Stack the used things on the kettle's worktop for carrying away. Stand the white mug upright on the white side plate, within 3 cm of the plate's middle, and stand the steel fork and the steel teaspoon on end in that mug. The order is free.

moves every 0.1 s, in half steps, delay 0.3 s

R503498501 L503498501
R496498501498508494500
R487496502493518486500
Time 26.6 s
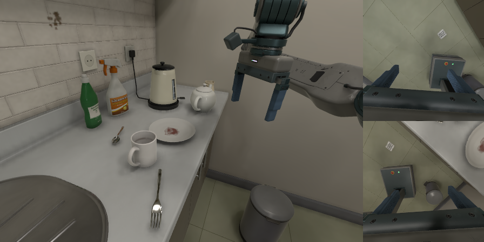C528 R546545348500600500460500592110e574525427 L588569153500600500461500592110e658456155

R473494503489532476500
R461494502486544468500
R447496506486554464500
R441496505488558463500
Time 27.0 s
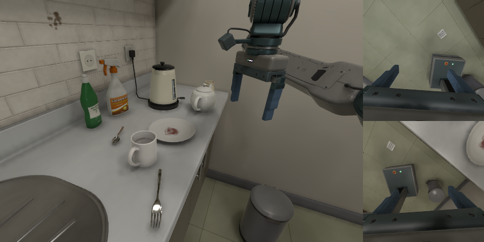C528 R544545348507600497469505595110e574524427 L588569153500600500460500592110e658456155

R435496507489560464500
R427498512490562466500
R419502515492564469500
R412504519493566471500
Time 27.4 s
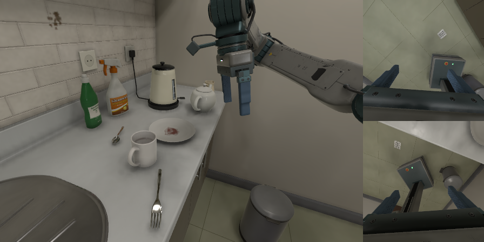C528 R534544349526595483504516599110e577512426 L588569154500600500460500592110e658456155

R407508525497568473500
R402508528499568477500
R398512533500568478500
R393512537502570482500
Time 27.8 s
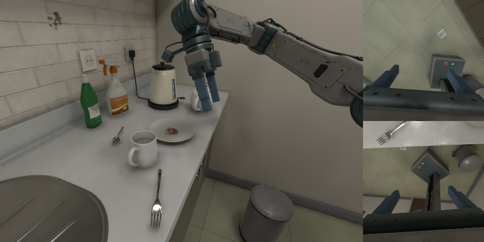C528 R519545353533588467545516588110e575504423 L588569153500600500460500592110e658456155

R386516541505570485500
R382518546506570487500
R378522551508570490500
R376524552510570493500
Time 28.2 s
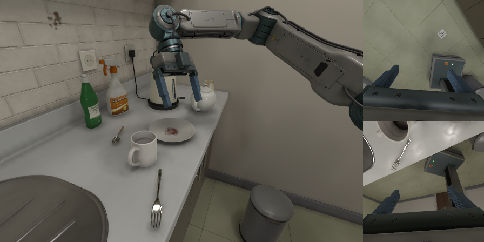C528 R503548358529585455575509566110e571498419 L588569153500600500460500592110e658456155

R395532540509560496500
R424542519509544499500
R456540502506526501500
R482524498
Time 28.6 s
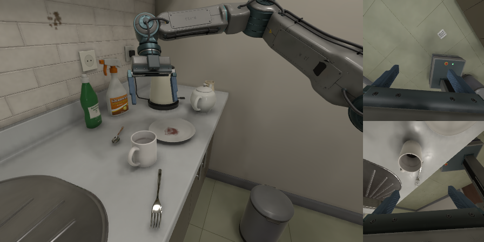C528 R479553368513585450597501526110e561490409 L588569154500600500460500592110e658456155

R496508498501506502500
R504498499
hold
hold
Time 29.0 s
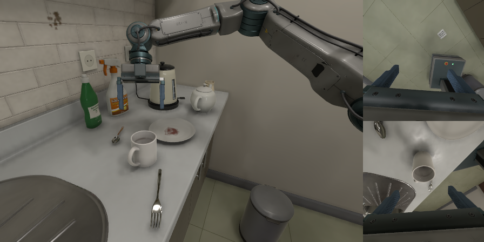C528 R473558369507587451599500515110e557490406 L588569153500600500460500592110e658456155

hold
hold
R503496498
R506494498
hold
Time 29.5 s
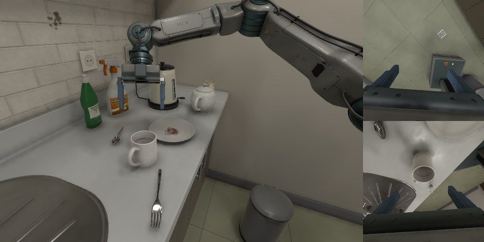C528 R473558369507587451599500514110e558490407 L588569153500600500460500592110e658456155

R506494498
hold
hold
hold
R502502499 L502504499
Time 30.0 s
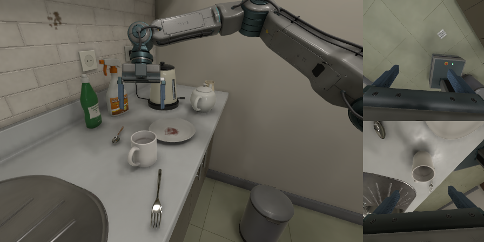C528 R474558368507587451599500514110e558490407 L588569153500600500460500592110e658456155

R502514499e494514494 L502516499e497518499
R502532499e494532494 L503534498e497536499
R502546499e497548495 L503548498e497550499
R503546501e498550497 L502548499e498552501
R503536501e498540497 L503536501e499540503
L503518501
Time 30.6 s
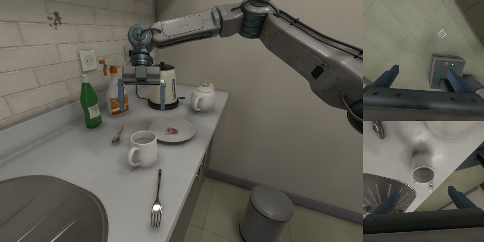C528 R474562368507587451599500514110e558495407 L588573153500600500460500592110e658461155

hold
R504496499
hold
hold
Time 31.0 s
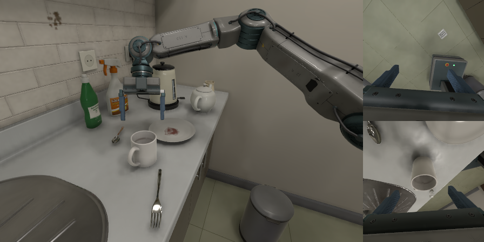C528 R474568369507587451599500514110e558500407 L588579153500600500460500592110e658466155

hold
R505518490
R509540480
R511562469
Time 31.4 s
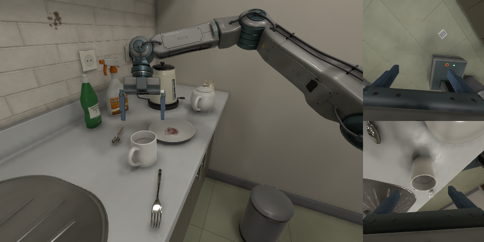C528 R474568368507587451599500514110e558500407 L588579153500600500460500592110e658466155

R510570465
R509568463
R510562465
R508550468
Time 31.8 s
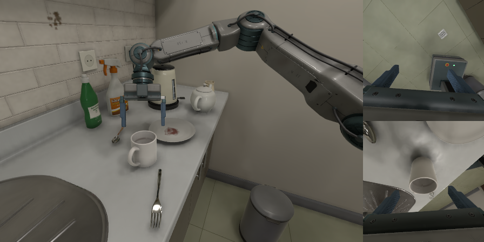C528 R474575365507587451599500514110e556502407 L588579153500600500460500592110e658466155

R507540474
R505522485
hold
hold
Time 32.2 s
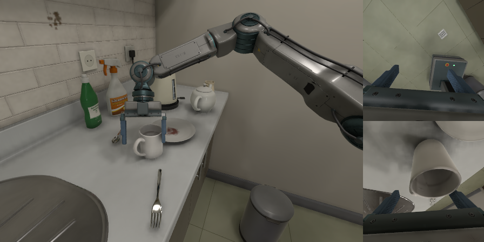C528 R476586359507587451599500514110e553503404 L588579153500600500460500592110e658466155

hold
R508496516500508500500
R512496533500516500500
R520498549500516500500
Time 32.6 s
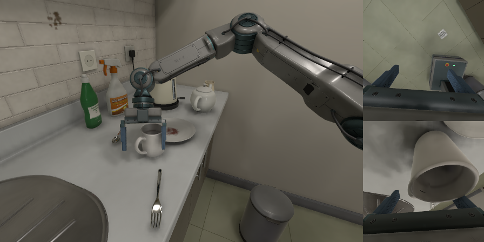C528 R476588358507587451599500514110e553503404 L588579153500600500460500592110e658466155

R523498557
R522498552500504500500
R517498541
R511498524
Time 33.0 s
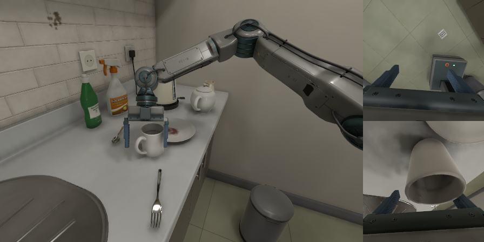C528 R478588363503587450600500507110e560512414 L588579153500600500460500592110e658466155

hold
hold
hold
hold
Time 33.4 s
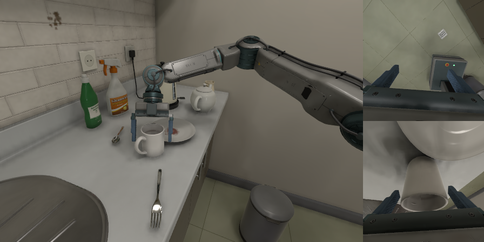C528 R480589370503587450600500506110e564520419 L588579154500600500460500592110e658466155

hold
hold
R504496499
R506496501
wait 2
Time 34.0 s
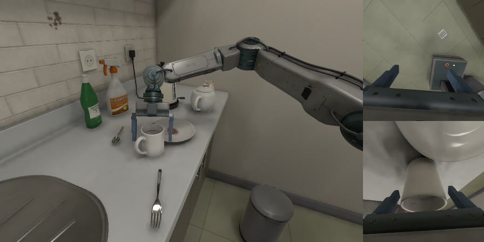C528 R480589370503587450600500506110e564520419 L588579154500600500460500592110e658466155

hold
hold
R503496501500500500460
R503496501500500500460
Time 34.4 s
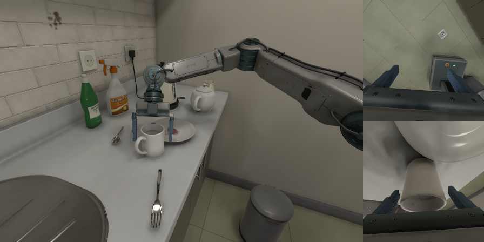C528 R480589371503587450600500506110e565521419 L588579153500600500460500592110e658466155

R503496501500500500460
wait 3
R503496498500500500460
R503496498500500500460
R503496498500500500490
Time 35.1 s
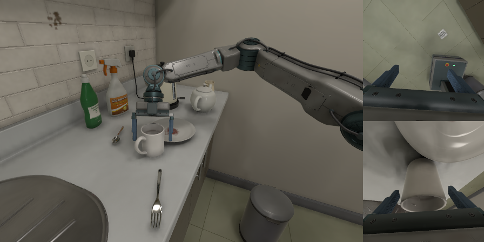C528 R480588371503587450600500506096e564520419 L588579153500600500460500592110e658466155

R504496499500500500490
R504480499500500500490
R506450501500498500500
R510428512500486500500
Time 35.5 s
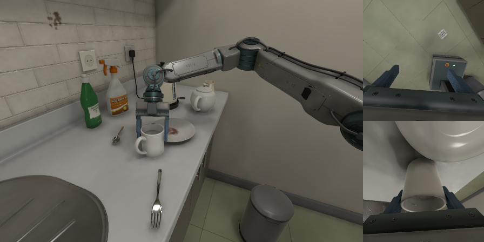C528 R480588371503587450600500506079e564520419 L588579154500600500460500592110e658466155

R525420534499466503500
R536434555498450501500
R542454571500440500500
R544474579500436500500
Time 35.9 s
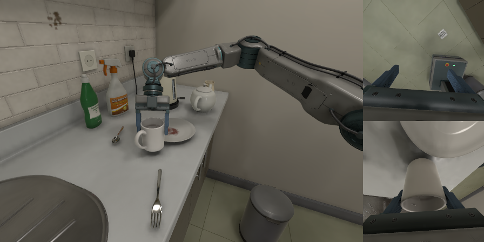C528 R481580373507587451599500513079e565517419 L588579154500600500460500592110e658466155

R545484580500434500500
R546490582500434500500
R546494582502434499500
R546500582502434499500
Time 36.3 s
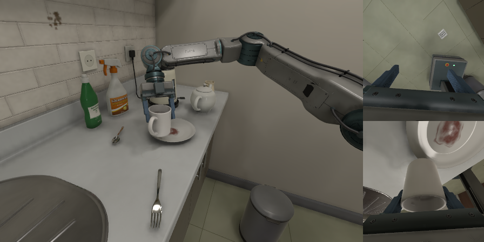C528 R488574385524586456588500548079e565515418 L588579154500600500460500592110e658466155

R544506581502434499500
R536524570500442500500
R527548549500454500500
R518554527500472500500
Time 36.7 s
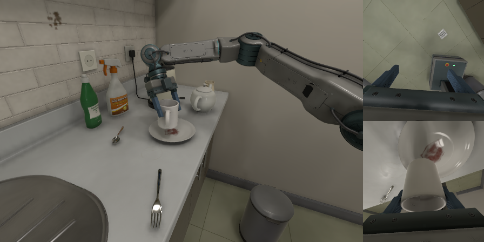C528 R496574399539587468563500578079e565516418 L588579154500600500460500592110e658466155

R509536511501486502500
hold
R504496499501498502500
hold
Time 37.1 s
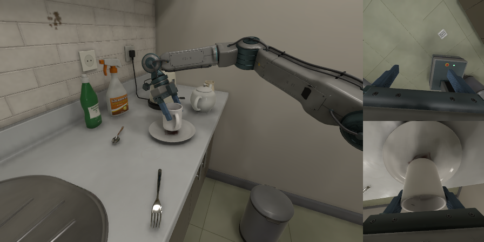C528 R499583406545586477546500589079e564520419 L588579154500600500460500592110e658466155

hold
R503498498
R502504499
R504506499
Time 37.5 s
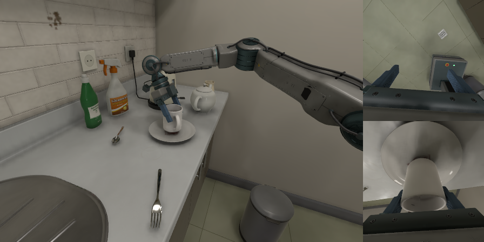C528 R499583406544587478545500589079e564520419 L588579153500600500460500592110e658466155

R504508499
R504508499
R503508498
R503508498
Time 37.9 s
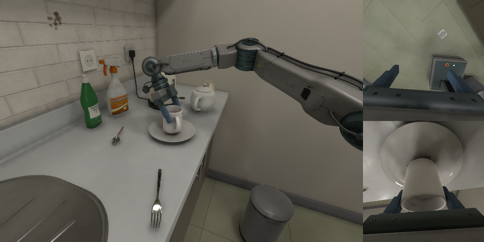C528 R499585406545587478545500589079e564521419 L588579154500600500460500592110e658466155

R503508498
R504510499
R504494499
hold
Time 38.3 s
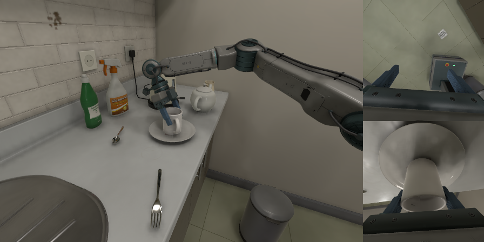C528 R499587406545587478545500589079e563521419 L588579154500600500460500592110e658466155

hold
hold
hold
R503494498
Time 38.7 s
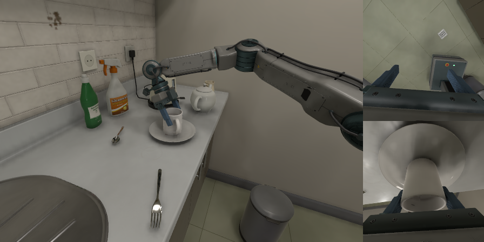C528 R499587406545587478545500589079e564521419 L588579154500600500460500592110e658466155

R503496498500500500531
hold
hold
hold
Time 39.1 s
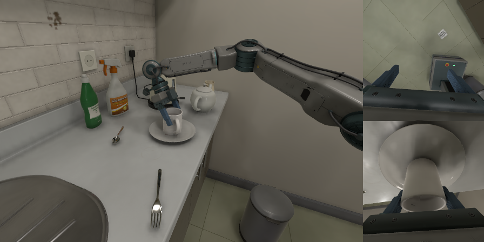C528 R499587406545587478545500589079e564521419 L588579154500600500460500592110e658466155

hold
hold
hold
hold
R503496501
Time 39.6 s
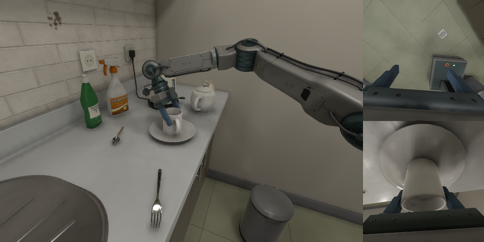C528 R499587406545587478545500589096e563521419 L588579154500600500460500592110e658466155

R495474503
R482442509
R473408499500502500500
R467384476500506500500
R471382438500520500500
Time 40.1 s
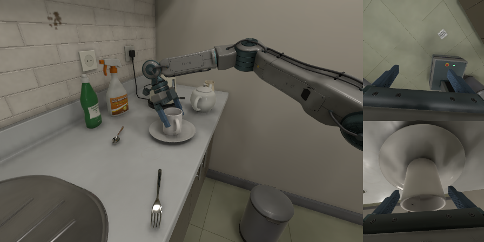C528 R498585406545587477545500589110e562518417 L588579154500600500460500592110e658466155

R479392402500538500500
R489410373500554500500
R496422359500566500500
R499430352498570501500
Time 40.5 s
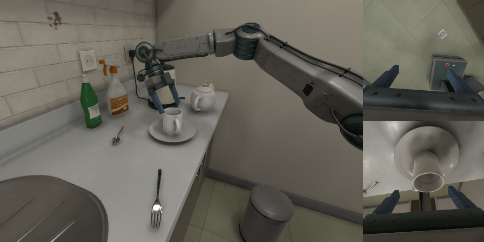C528 R492567401543587475551500586110e559505410 L588579153500600500460500592110e658466155

R500436350498574501500
R500440347498574501500
R499444345497574499500
R502452346497570499500
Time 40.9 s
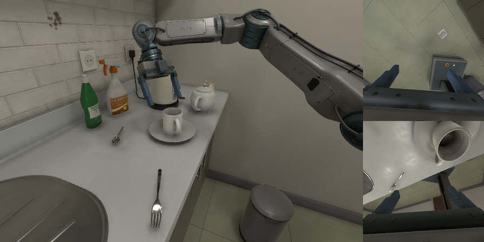C528 R490554377531587461579500561110e564497409 L588579154500600500460500592110e658466155

R501464349497564499500
R502498379498548501500
R502538422498530501500
R500550464498516501500
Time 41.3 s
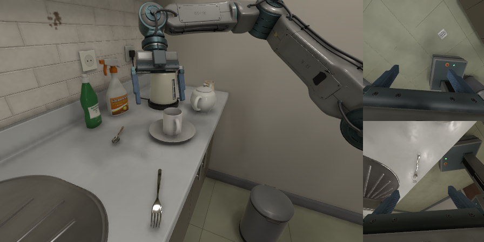C528 R489545351512587452597500523110e569487405 L588579153500600500460500592110e657466155

R501538490
hold
hold
hold
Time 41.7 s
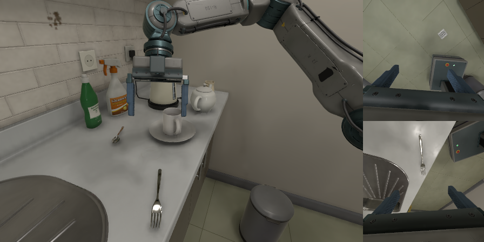C528 R489550338503587451600500505110e568485404 L588579153500600500460500592110e658466155

hold
hold
hold
R500500500
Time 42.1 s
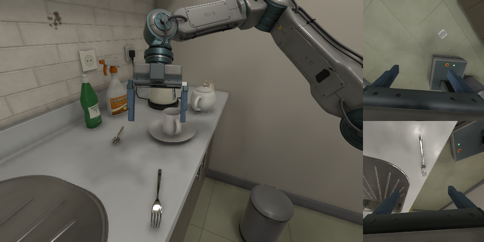C528 R489551338502587450600500505110e568486404 L588579153500600500460500592110e658466155

hold
hold
hold
R503496501
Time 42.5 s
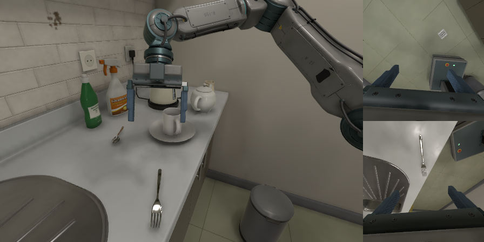C528 R489552338503587450600500505110e568486404 L588579153500600500460500592110e658466155

hold
R503498501
R503504501e498506497 L503506501e496508501
R503516501e498518497 L503518501e496520501
R503532501e498532497 L503532501e496534501
R502544499e496544498 L502544499e494546499
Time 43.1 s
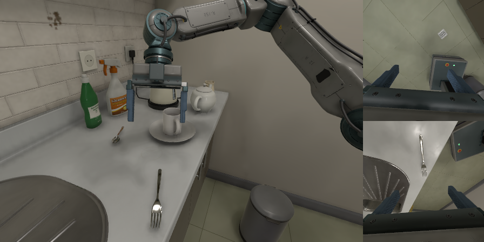C528 R489552338502587450600500505110e568486404 L588579153500600500460500592110e658466155

R502556499e494552499 L502556499e492554495
R503558501e494554499 L502560499e492556495
R503556501e496554501 L503558501e493554497
R503548501e498550497 L503550501e496550501
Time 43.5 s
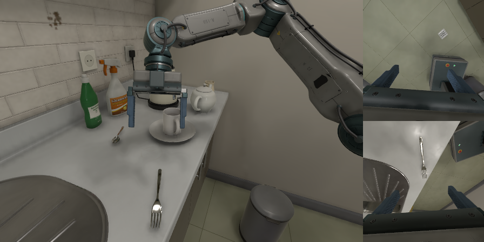C528 R489558338502587450600500505110e567493404 L588585153500600500460500592110e657473155

R503548501e498548497 L503548501e498550501
R503548501e498550497 L502548499e497550502
R503550501e498550497 L502550499e496552501
R502548499e498548497 L502548499e498552501
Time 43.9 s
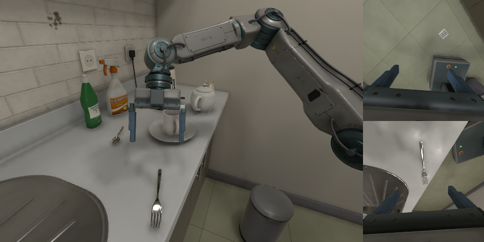C528 R489568338503587450600500505110e567502404 L588595153500600500460500592110e657482155

R502548499e498548497 L503548501e498552501
R503546501e498548497 L503548501e498552501
R503546501e498550497 L503548501e497552502
R503548501e498550497 L502550499e497552502
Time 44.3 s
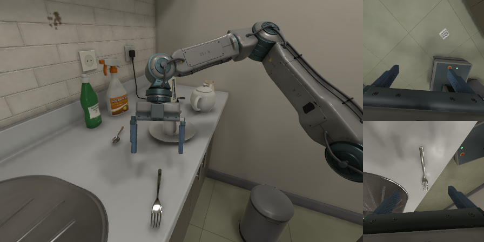C528 R489577338503587450600500505110e567511404 L588604153500600500460500592110e657491155

R502550499e498552497 L502552499e496554501
R503550501e498552497 L502552499e497554499
R503550501e498552497 L503550501e497552499
R503544501e499548496 L503544501e499550503
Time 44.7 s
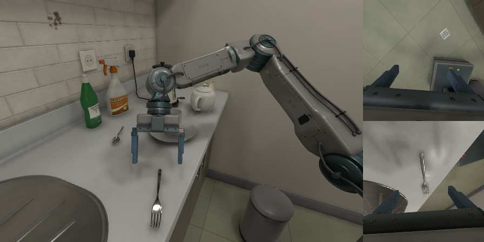C528 R489586338502587450600500505110e567520404 L588613153500600500460500592110e657500155

R503534501e501542494 L503534501e503544505
R503520501e501526494 L502522499e502530506
hold
hold
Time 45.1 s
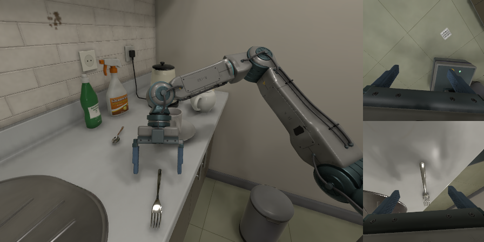C528 R489595338503587450600500505110e567529404 L588622153500600500460500592110e657509155

hold
hold
R502500499500500500460
R503502498500500500460
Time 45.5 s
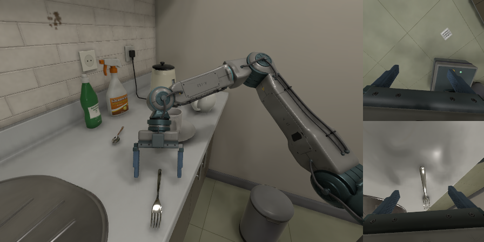C528 R489596338502587450600500505110e568531404 L588624153500600500461500592110e658511155

R502506496500500500460
R502510496500500500460 L503498501
R502512496500500500460
R502512499500500500460
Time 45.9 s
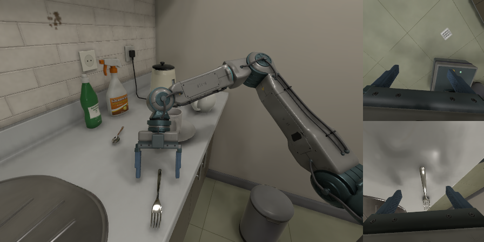C528 R489597338503587450600500505078e567531404 L588624153500600500460500592110e658511155

R502512499
R502512499
R502512499
R503512501
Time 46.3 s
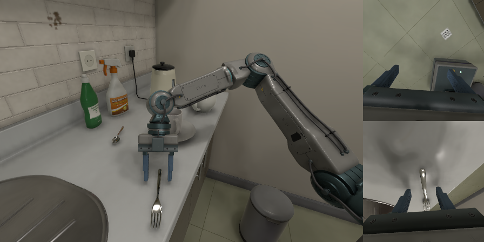C528 R489600337503587450600500505034e567532404 L588624153500600500460500592110e658511155

R503510501
R503498501
hold
hold
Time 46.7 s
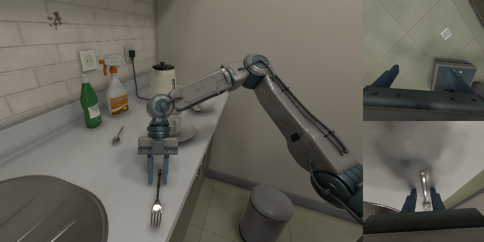C528 R489601337503587450600500505030e566533404 L588624153500600500460500592110e658511155

hold
hold
hold
R503498501500500500470
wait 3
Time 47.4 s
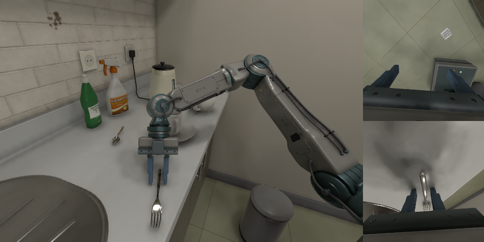C528 R489601337503587450600500505030e566533404 L588624153500600500460500592110e658511155

hold
hold
hold
R502480503
R501452509501500502500
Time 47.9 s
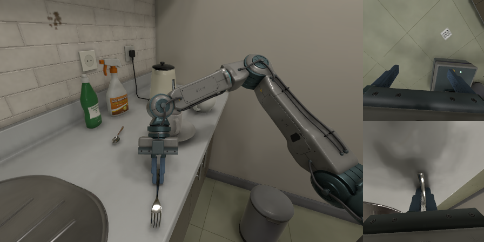C528 R489601337503587450600500505009e566533404 L588624153500600500460500592110e658511155

R503426534507500503500
R504416569516498502500
R505414599525498502500
R503412615535498503500
R502410620544498505500
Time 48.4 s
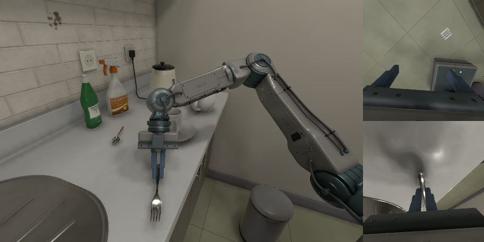C528 R489594340502588452600500505009e570530405 L588624153500600500460500592110e658511155

R505406621549498506500
R506406623551496505500
R506404623552496507500
R505406625555496507500
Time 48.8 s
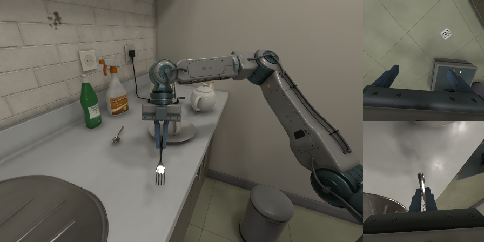C528 R489579360501596471600501507009e575526404 L588624154500600500460500592110e658511155

R507404627558496508500
R509404628562498507500
R509402628565498508500
R509408628568496506500
